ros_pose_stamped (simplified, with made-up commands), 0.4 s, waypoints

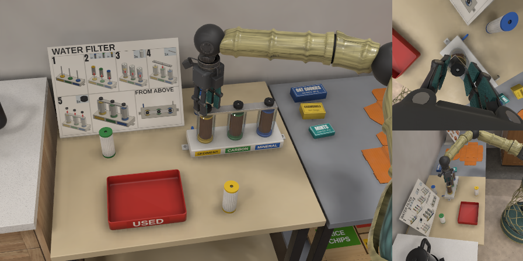R 782 -461 184, 0 0 -100, -17 -99 1, 42. Camera 135 426 1132, 44 -57 -70, -78 -63 2
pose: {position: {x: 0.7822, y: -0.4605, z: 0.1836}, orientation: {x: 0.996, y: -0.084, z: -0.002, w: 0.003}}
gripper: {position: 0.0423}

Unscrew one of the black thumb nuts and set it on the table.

pose: {position: {x: 0.7821, y: -0.4602, z: 0.1764}, orientation: {x: 0.997, y: -0.081, z: -0.001, w: 0.002}}
gripper: {position: 0.0167}
